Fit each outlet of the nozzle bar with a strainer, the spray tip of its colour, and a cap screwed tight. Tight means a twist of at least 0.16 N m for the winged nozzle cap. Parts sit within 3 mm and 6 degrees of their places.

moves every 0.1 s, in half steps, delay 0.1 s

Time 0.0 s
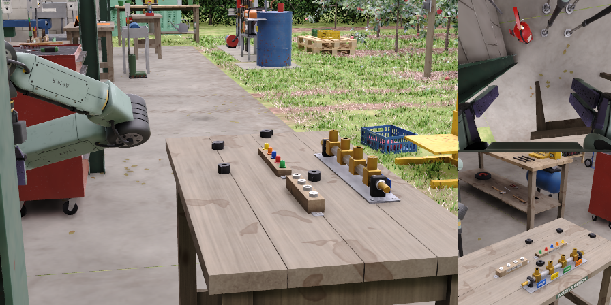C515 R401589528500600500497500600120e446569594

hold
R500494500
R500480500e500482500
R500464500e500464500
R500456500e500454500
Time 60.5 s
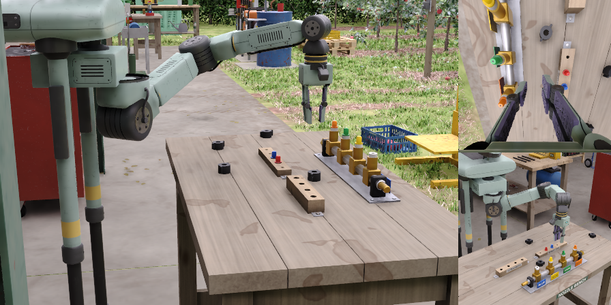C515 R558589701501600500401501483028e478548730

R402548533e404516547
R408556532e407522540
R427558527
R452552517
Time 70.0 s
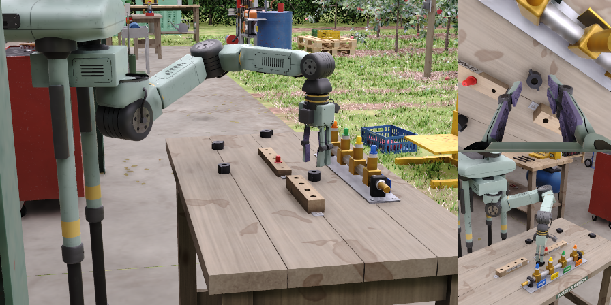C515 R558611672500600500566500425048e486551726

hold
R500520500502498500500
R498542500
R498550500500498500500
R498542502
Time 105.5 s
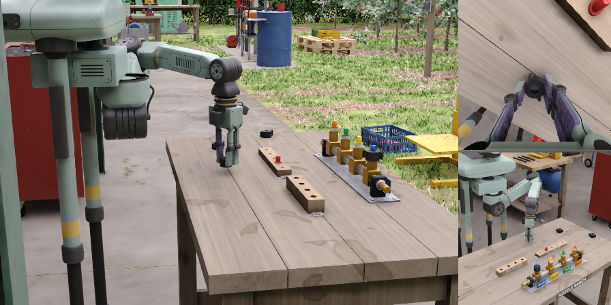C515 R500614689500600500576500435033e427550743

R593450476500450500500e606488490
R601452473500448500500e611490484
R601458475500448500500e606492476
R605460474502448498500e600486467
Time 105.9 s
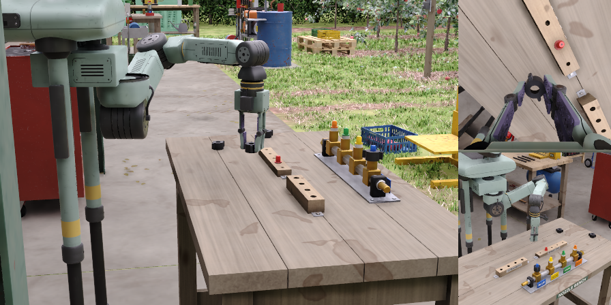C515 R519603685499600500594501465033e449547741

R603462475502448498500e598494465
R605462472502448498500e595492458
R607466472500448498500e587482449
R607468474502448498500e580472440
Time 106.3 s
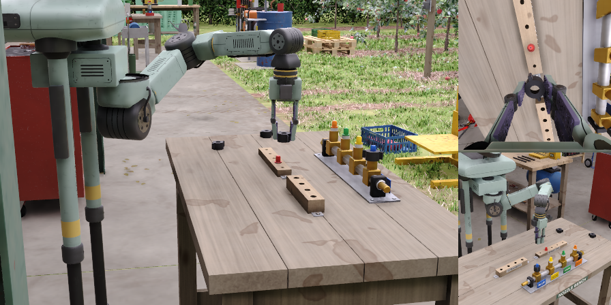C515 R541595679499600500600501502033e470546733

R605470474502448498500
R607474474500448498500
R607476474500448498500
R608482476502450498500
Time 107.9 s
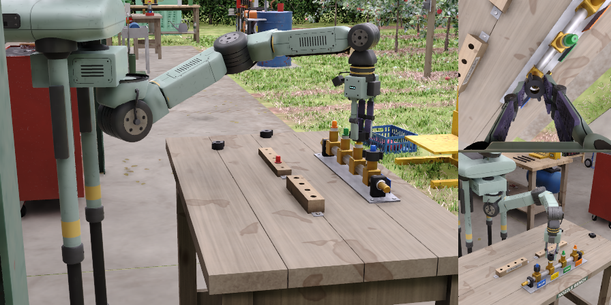C515 R586593668500600500568500573033e504544703

R500524500
R500516502
hold
R500502500
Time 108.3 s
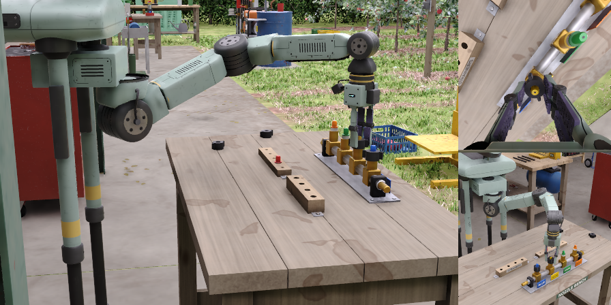C515 R586597668500600500568500573033e504546704

hold
R500502500500508500500
R500502500500546500500
R500502500500586500500
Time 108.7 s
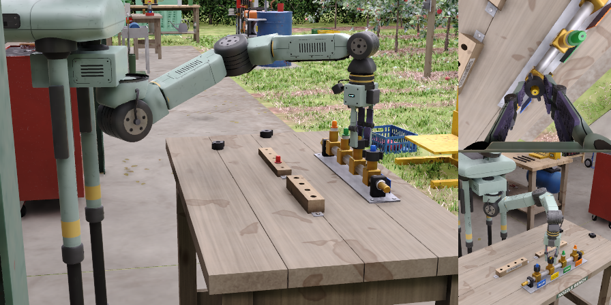C515 R586597668500600500572500570033e504546704

R500502500500608500500
R500502500500610500500
R500502500500610500500
R500502500500614500500
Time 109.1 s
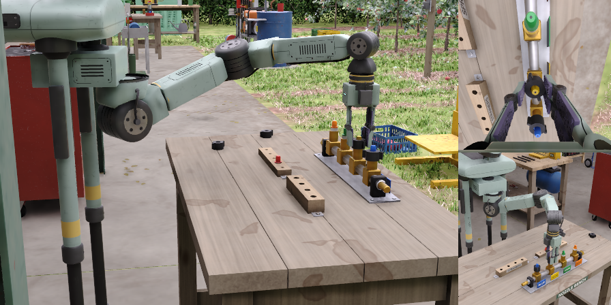C515 R586597668500600500600500501033e505549705

R500502502500612500500
R502502502500612500500
R502502500500610500500
R502502500500610500500
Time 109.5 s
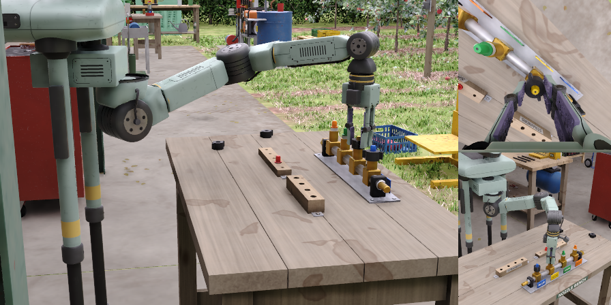C515 R586597668500600500569500428033e506552705

R502502500500610500500
R502502500500610500500
R502502500500612500500
R502502500500614500500
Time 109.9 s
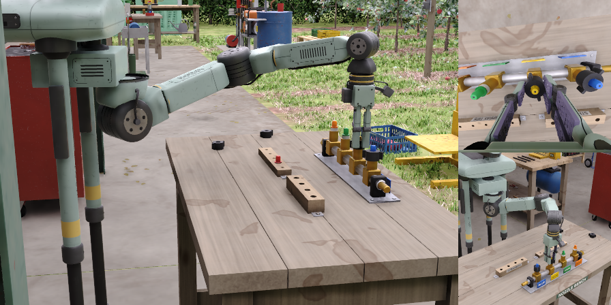C515 R586598668500600500497500400033e506554706

R502502500500614500500
R502502500500610500500
R502502500500610500500
R502502500500612500500
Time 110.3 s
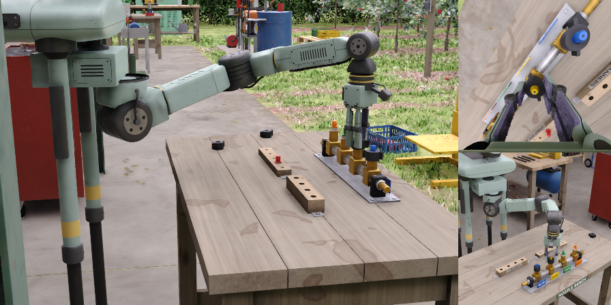C515 R586598668500600500425500434033e507556706

R502502498500610500500
R502502498500610500500
R502502498500614500500
R502502498500612500500e502498498
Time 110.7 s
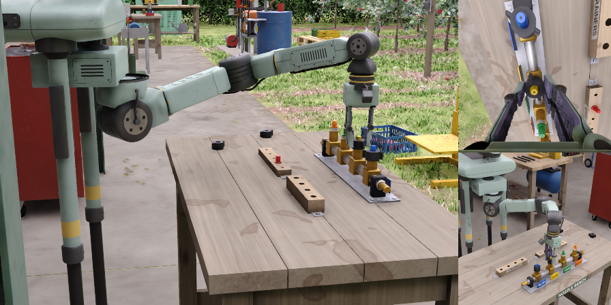C515 R586598668500600500400500510033e507558706

R502502498500610500500
R502502498500612500500
R500502498500612500500
R500502498500610500500
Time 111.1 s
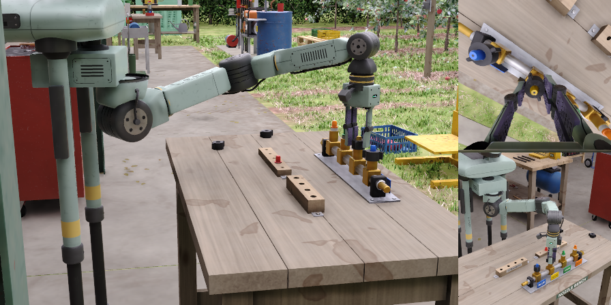C515 R586598668500600500437500578033e508558706

R500502498500614500500
R500502498500606500500
R500502498500578500500
R500502500500544500510
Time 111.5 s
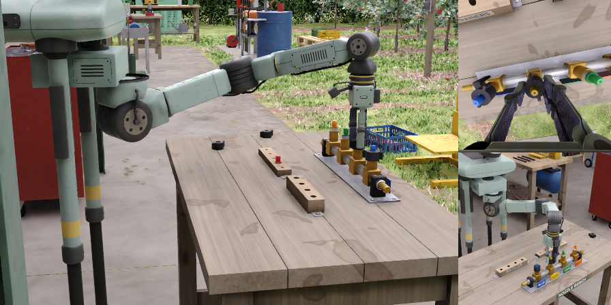C515 R586598668500600500510500600033e508560706

R500502500500520500500
hold
hold
R500498500500492500517
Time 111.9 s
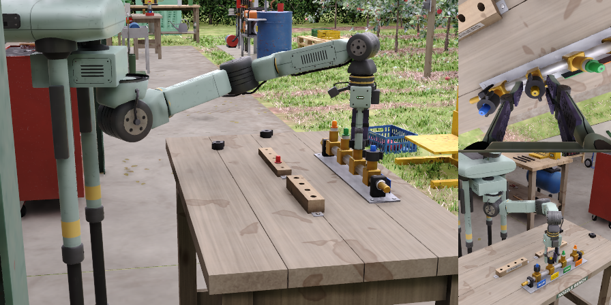C515 R586598668500600500523500597043e508560706

R500500500500456500500
R500500500500418500500
R500500500500396500500
R500500500500392500500
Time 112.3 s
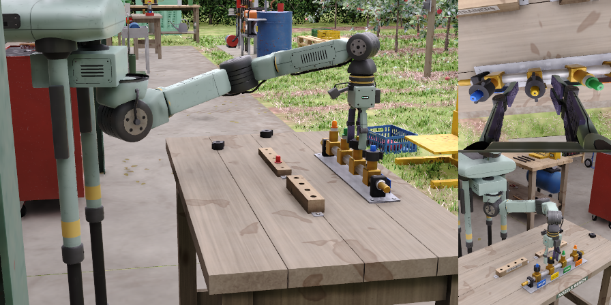C515 R586598668500600500484500599060e508560706

R500500500500390500500
R502500502500392500500
R502500502500394500500
R500500500500392500500
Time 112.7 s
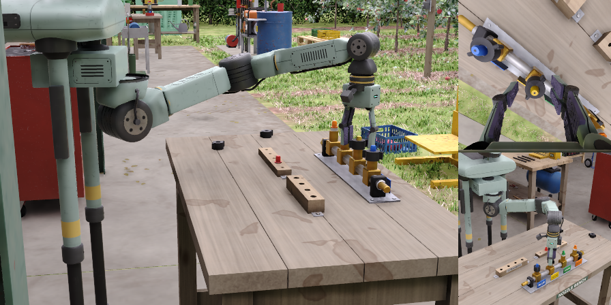C515 R587598668500600500418500558060e507558706

R500500500500394500500
R500500500500392500500
R500500500500390500500
R500500500500394500500
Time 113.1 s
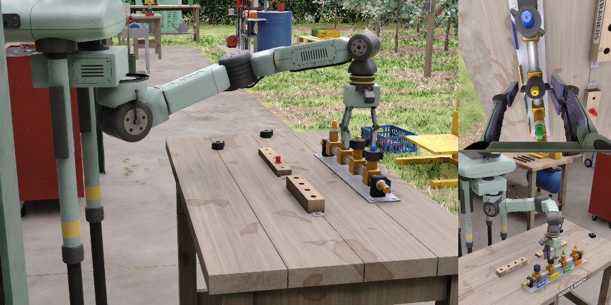C515 R587598668500600500401500483060e507556706

R500500502500394500500
R498500502500392500500
R498500500500394500500
R500498498500392500500
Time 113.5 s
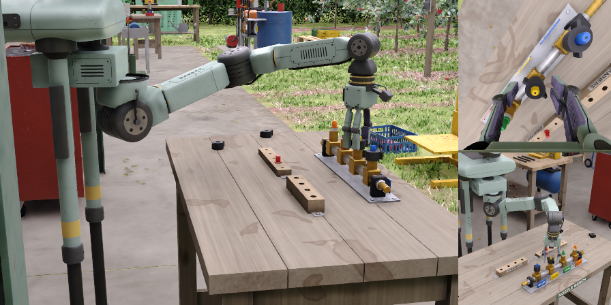C515 R586598668500600500442500418060e506554706

R500500498500394500500
R500500500500392500484
R498500500500392500500
R500500500500400500500
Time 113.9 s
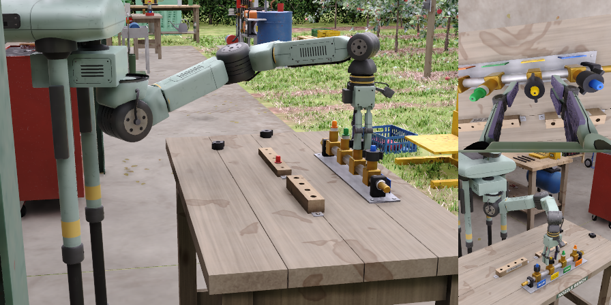C515 R586598668500600500516500401060e506551705

R500500500500436500500
R500500500500474500500
hold
R500500500500500500471
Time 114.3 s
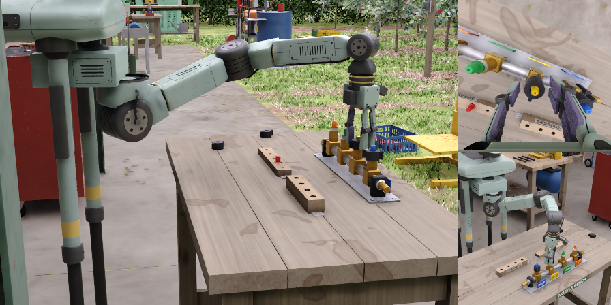C515 R586598668500600500552500415050e505549705

hold
hold
hold
hold
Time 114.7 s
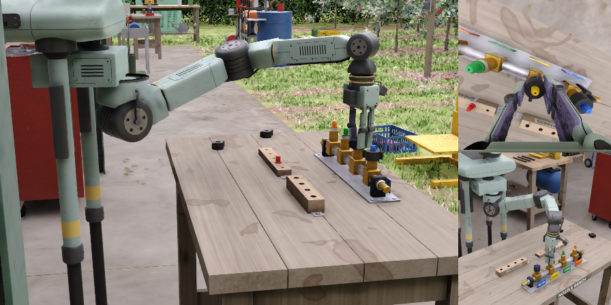C515 R586598668500600500552500415033e505549705

hold
R500500500500544500500
R500500500500586500500
R500500500500604500500
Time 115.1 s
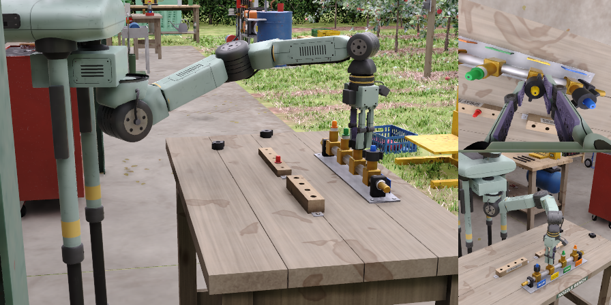C515 R586598668500600500534500406033e505550705

R500500500500606500500
R500500500500604500500
R500500500500606500500
R500500500500604500500
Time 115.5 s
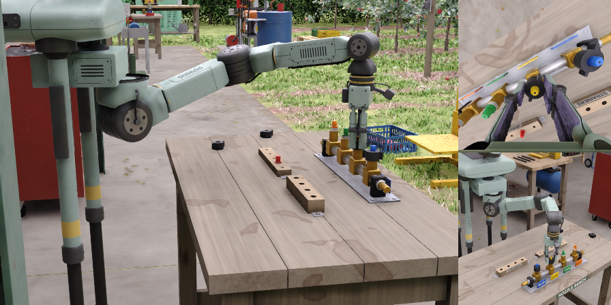C515 R586598668500600500459500409033e506553706

R502500500500606500500
R502500500500604500500
R502500500498606500500
R500500500498606500500
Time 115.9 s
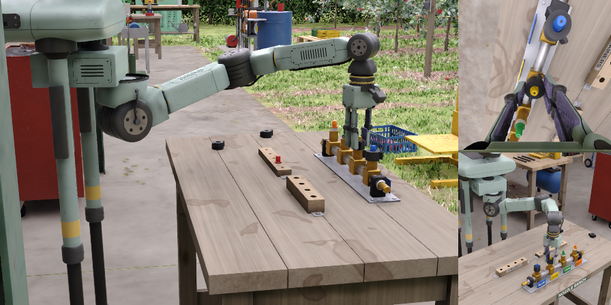C515 R586598668500600500408500462033e507555706

R500500500500606500500
R502500500500604500500
R502500500500608500500
R502500500500606500500
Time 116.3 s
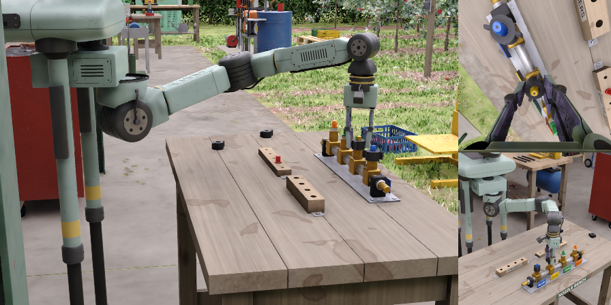C515 R586598668500600500407500537033e507557706

R502500500500606500500
R502500500498606500500
R502500500498604500500
R500500500500606500500
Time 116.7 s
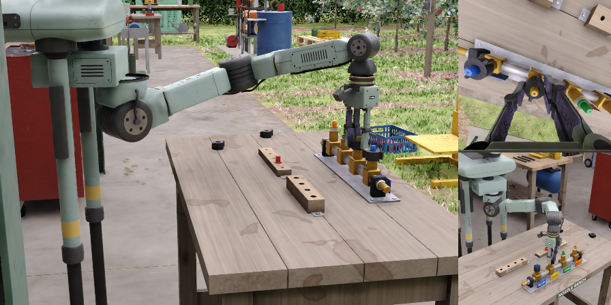C515 R586598668499600500459500591033e508559706

R500500500500602498500
R502500500500576498500
R502500500500544500510
R502500500500518500500
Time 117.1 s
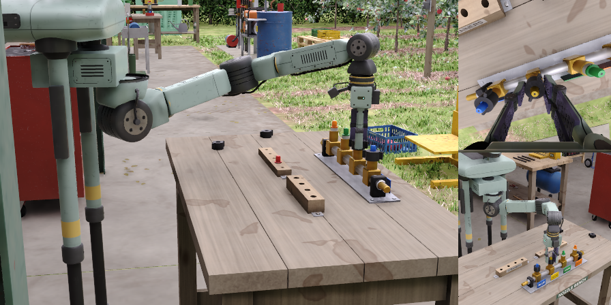C515 R586598668500600500520500598033e508560706

hold
hold
R498500500500494500517
R500500500500456500500
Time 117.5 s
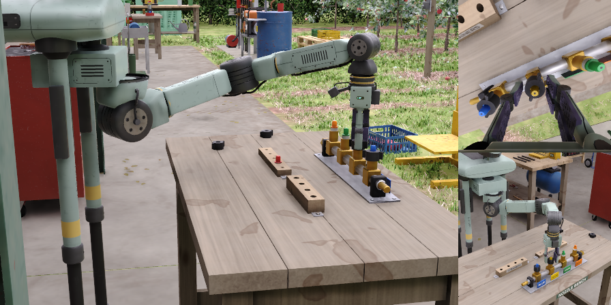C515 R587598668500600500524500597044e508560706

R500500500500416500500
R500500500500396500500
R500500500500392500500
R500500500500390500500
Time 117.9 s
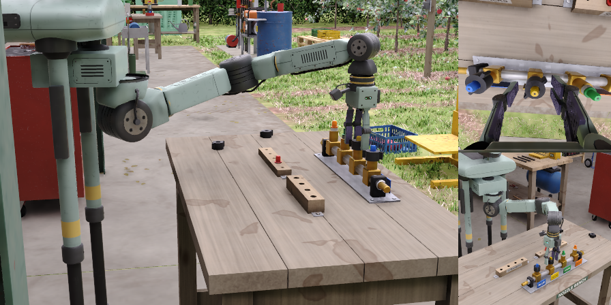C515 R586598668499600500465500594060e508559706

R500498500500392500500
R500500502500390500500
R500500502500392500500
R500500500500392500500
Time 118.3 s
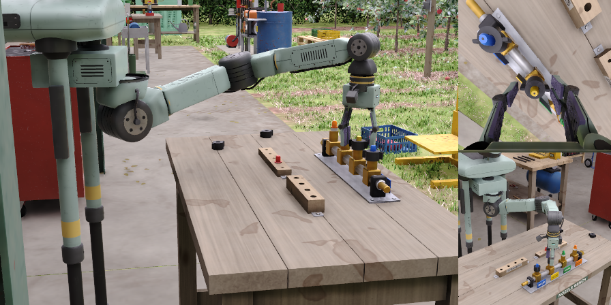C515 R586598668500600500409500541060e507557706

R500500500500390500500
R500500500500390500500
R500500500500390500500
R500500500500392500500
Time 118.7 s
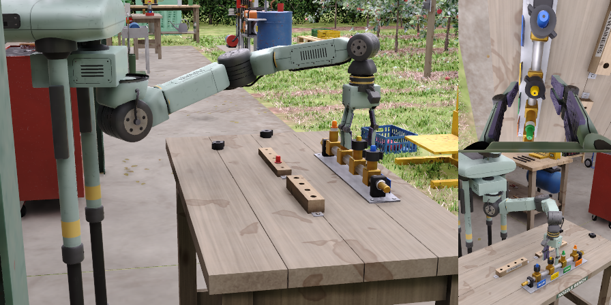C515 R587598668500600500407500464060e507555706

R500500500500390500500
R500498500500390500500
R498500500500392500500
R500500500500392500500
